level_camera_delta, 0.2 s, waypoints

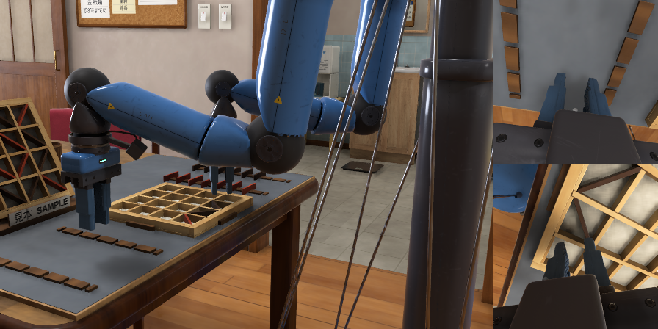R -51 336 1198, 0 100 0, -99 0 -15, 22. L -260 318 919, 0 100 0, 47 0 88, 26. Base. Camera 1120, 0 23 97, 100 -1 0

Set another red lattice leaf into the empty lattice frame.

R516500540500518500506 L500500500 B500500500
